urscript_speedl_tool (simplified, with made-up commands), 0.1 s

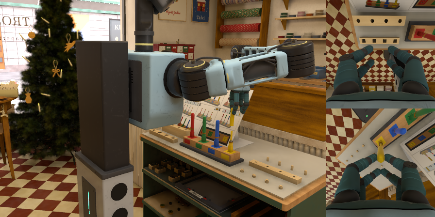R 299 258 1086, 0 100 0, 0 0 100, 11, tips 19 -13 131, 19 14 131, -19 7 128, -19 -6 128. L 19 287 1378, 0 100 -1, 61 -1 -79, 30, tips 18 23 131, 19 -23 131, -19 -23 131, -19 23 131. Base. Camera 481, 0 23 97, 100 -1 0

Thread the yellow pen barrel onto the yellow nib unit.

right: speedl(in_tool([0.003, 0.002, 0.008, -0.06, 0.01, -0.03]), a=5)
right: rq_move(255)
right: set_thumb([0.000, 0.000, 0.000])
right: set_index([0.000, 0.000, 0.000])
right: set_middle([0.000, 0.000, 0.000])
right: set_ring([0.000, 0.000, 0.000])
left: speedl(in_tool([0.000, 0.000, 0.000, 0.00, 0.00, 0.00]), a=5)
left: rq_move(186)
left: set_thumb([0.000, 0.000, 0.000])
left: set_index([0.000, 0.000, 0.000])
left: set_middle([0.000, 0.000, 0.000])
left: set_ring([0.000, 0.000, 0.000])
set_base([0.000, 0.000, 0.00])
